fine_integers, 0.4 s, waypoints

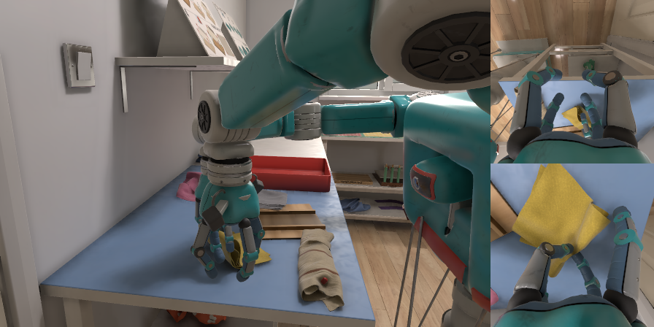R 548 4 61, 0 1 -100, 85 52 1, 0, tips 0 -6 121, 76 0 122, 0 7 120, -75 0 122. L 483 208 109, 0 0 -100, 74 67 0, 44, tips 0 29 123, 29 0 123, 0 -29 123, -28 0 123. Base. Camera 405 646 371, 12 -96 -24, -99 -13 0
54763,393,6119,-15401,-27362,-114,0,0,-648,12065,7574,0,12174,0,685,12010,-7537,0,12199,48322,20762,10924,12728,28719,68,4365,0,2851,12322,2861,0,12328,0,-2855,12323,-2847,0,12325,0,0,0

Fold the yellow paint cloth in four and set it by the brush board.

55949,-1842,6090,-19214,-24818,-121,0,0,936,10945,7540,0,12189,0,-1632,10153,-7528,0,12206,48294,20765,10956,12729,28720,68,4392,0,2788,12233,2891,0,12364,0,-2889,12333,-2881,0,12334,11,-3,3
